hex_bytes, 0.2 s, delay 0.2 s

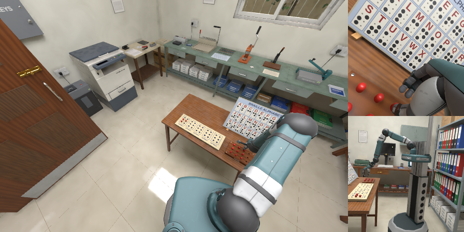R 572 880 395, 0 100 1, 72 0 70, 23, tips 15 28 124, 22 65 125, 4 66 125. Base. Camera 962, 0 78 63, 100 0 0

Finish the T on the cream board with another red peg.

800800800800800800C2C800800800800800800800800800800800800
